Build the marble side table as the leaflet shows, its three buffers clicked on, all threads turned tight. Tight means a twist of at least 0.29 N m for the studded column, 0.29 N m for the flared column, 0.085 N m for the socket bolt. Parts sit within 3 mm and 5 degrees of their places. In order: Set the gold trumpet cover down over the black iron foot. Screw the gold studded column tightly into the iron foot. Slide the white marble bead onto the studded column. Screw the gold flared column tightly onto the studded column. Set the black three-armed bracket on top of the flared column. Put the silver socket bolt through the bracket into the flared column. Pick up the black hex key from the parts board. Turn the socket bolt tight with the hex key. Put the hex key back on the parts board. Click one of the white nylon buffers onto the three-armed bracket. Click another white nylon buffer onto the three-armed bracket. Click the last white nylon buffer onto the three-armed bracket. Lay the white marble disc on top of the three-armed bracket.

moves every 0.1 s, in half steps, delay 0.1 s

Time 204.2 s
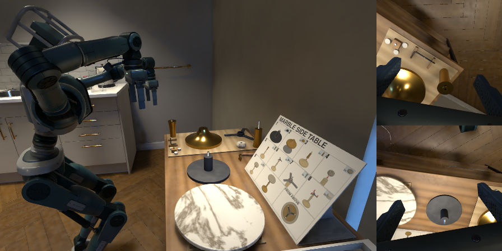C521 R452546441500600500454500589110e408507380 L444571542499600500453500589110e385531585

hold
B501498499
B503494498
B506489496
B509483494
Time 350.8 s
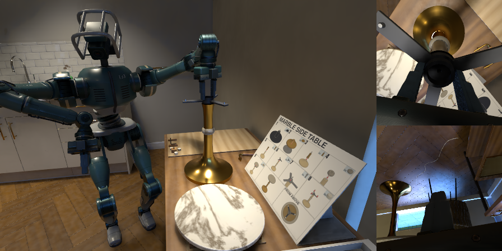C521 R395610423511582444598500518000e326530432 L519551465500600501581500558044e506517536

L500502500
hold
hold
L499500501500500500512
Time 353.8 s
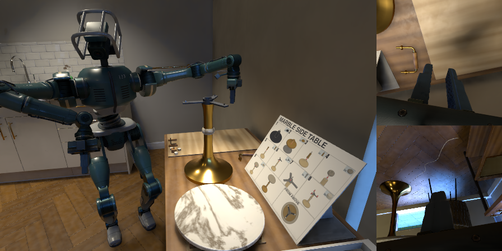C521 R395610423511582444598500518000e326530432 L558573529500600500532500595022e513534587

L536578560500480500500
L536576560500480500500
L537576559500480500500
L537578559500480500500
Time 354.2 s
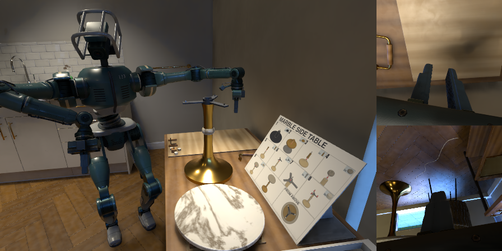C521 R395610423511582444598500518000e326530432 L567591542500600500517500599022e511539593

L537578559500478500500
L537576559500478497500
L534572556500482497500
L533566551500482500500
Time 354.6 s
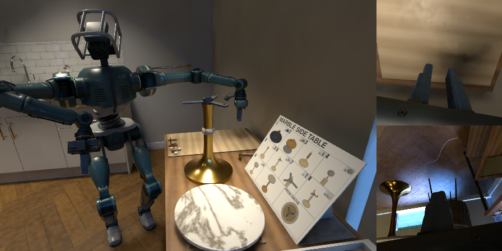C521 R395610423511582444598500518000e326530432 L575608555500600500501500600022e511542593

L525548537500486500500
L515530521499492499500
L507514513
L503504503501500499500
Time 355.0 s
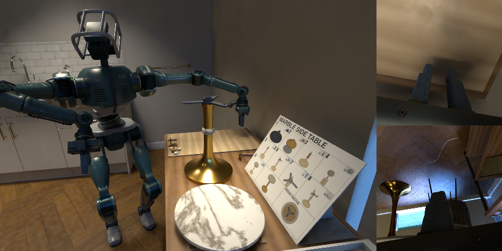C521 R395610423511582444598500518000e326530432 L580620564500600500490500599022e513544590

hold
L499500499
hold
L497500500
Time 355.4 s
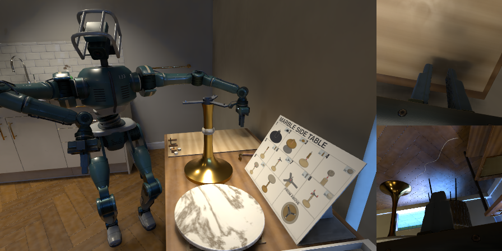C521 R395610423511582444598500518000e326530432 L580620564500600500490500600022e513544590

L485500493
L468500484
L447498474
L433500468
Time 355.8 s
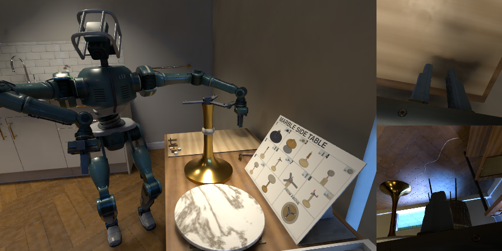C521 R395610423511582444598500518000e326530432 L575620562500600500490500600022e510544596

L441500474
L458500482
L479500490
hold
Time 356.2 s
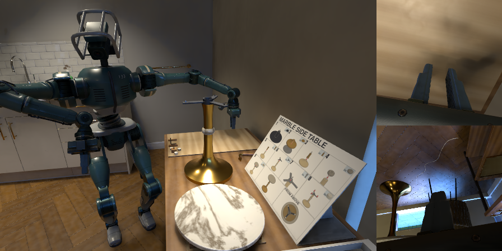C521 R395610423511582444598500518000e326530432 L564620557501600500490500600022e507544602

hold
L500500500
L497500500
L489500494
L478500488
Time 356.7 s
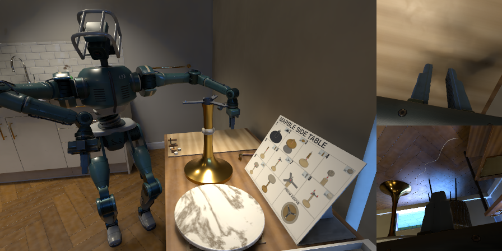C521 R395610423511582444598500518000e326530432 L563620556500600500490500600022e507544602

L459500478
L444500471
L438500468
L441500468
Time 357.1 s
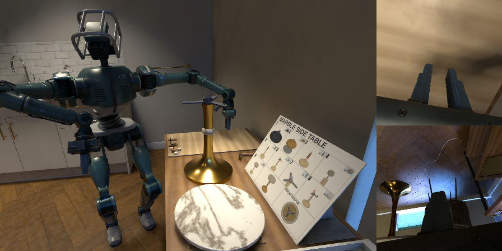C521 R395610423511582444598500518000e326530432 L553620551500600500490500600022e505544606

Re499500499 L454500475e494508508
L469500485
L486500491
hold
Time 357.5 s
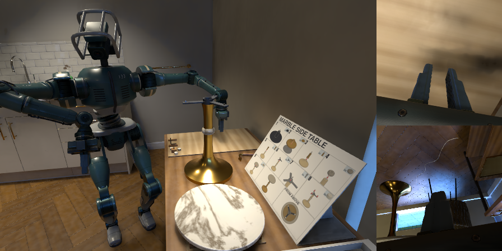C521 R395610423511582444598500518000e326530432 L544620546500600500490500600022e504545607

L499500499
hold
L497500500
L486500494500502500500
L469500485500506500500
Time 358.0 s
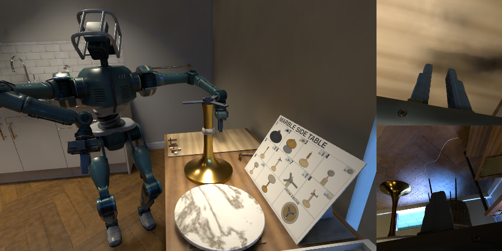C521 R395610423511582444598500518000e326530432 L544620546500600500490500600022e504545607

L445500475500512500500
L424500465500516500500
L410500459500520500500
L405500456500520500500
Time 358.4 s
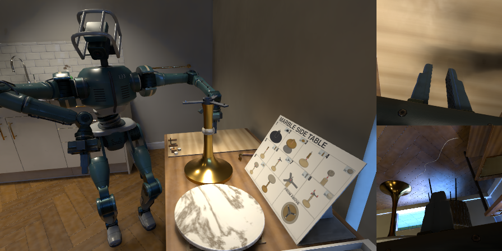C521 R395610423511582444598500518000e326530432 L530620540500600500500500600022e504545607

L403500455499520501500
L403500455499522501500
L402500456500522500500
L402500456501520501500
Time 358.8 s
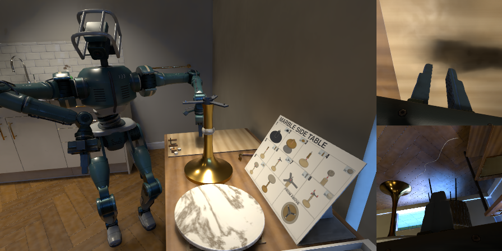C521 R395610423511582444598500518000e326530432 L508620530501600500517500599022e508544601

L403500455501520501500
L402500456499522501500e531490423
L407500459499520501500e527488416
L416500462499518501500e518492413
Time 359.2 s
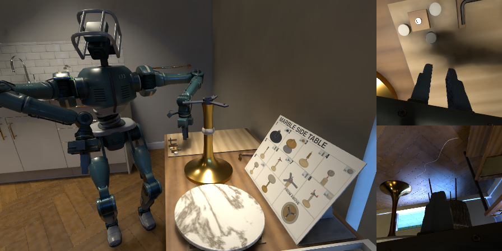C521 R395610423511582444598500518000e327530432 L486620520500600500533500595022e514542584

L437500469499514501500e511492428
L459500481500508500500e508496451
L480500491500504500500
hold
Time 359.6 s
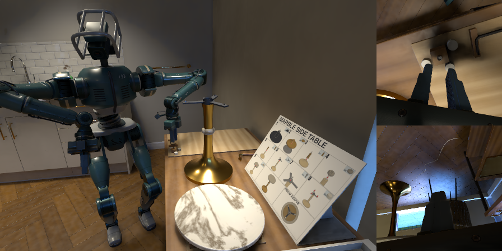C521 R395610423511582444598500518000e326530432 L475620515500600500540500591022e516541573

L500500500
hold
L500502500
L500512503
L503526506
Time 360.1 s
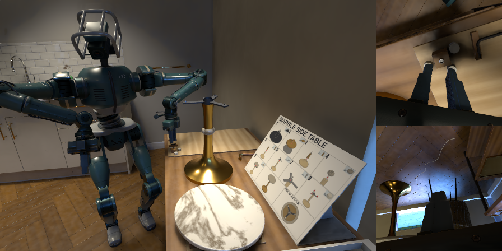C521 R395610423511582444598500518000e326530432 L474620515500600500541500591022e516542572

L503540506
L500548503
L499538501
L500522500
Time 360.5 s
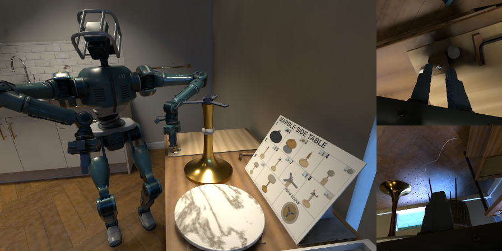C521 R395610423511582444598500518000e326530432 L474629516500600500541500591022e516545570

L500508500
hold
hold
L500500500500500500478
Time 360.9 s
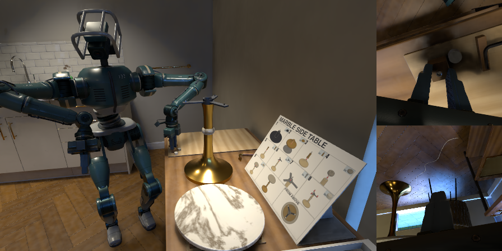C521 R395610423511582444598500518000e326530432 L474631516500600500541500591022e516546570

hold
hold
hold
hold
